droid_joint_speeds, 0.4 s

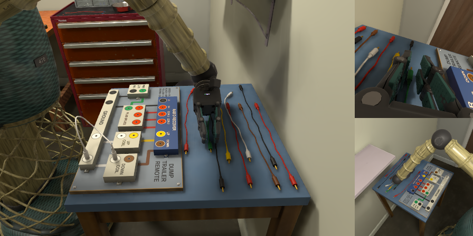R joints 118 -5 30 91 92 95 153, 793 -128 42, 23 -91 -34, -97 -24 0, 21. Torso joints 512. Camera 850 -690 493, -21 79 -58, 97 23 -3

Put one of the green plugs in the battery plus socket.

[-0.04, -0.01, -0.01, -0.01, -0.01, -0.01, 0.02, 0.81, 0.000]
